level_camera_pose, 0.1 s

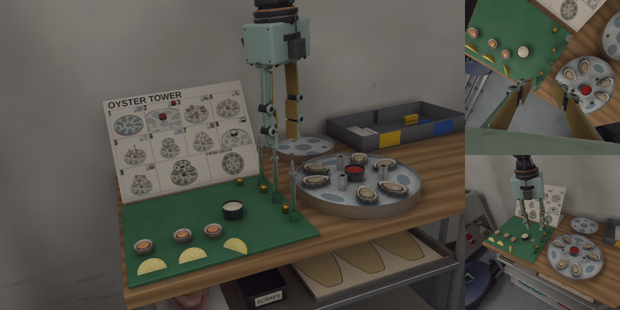R 87 289 807, 2 100 1, 74 -2 67, 59. Base. Camera 505, -3 38 92, 100 9 0
R522572452502600501574498567059 B500500500

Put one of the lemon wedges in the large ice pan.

R514572444500600499591500541059
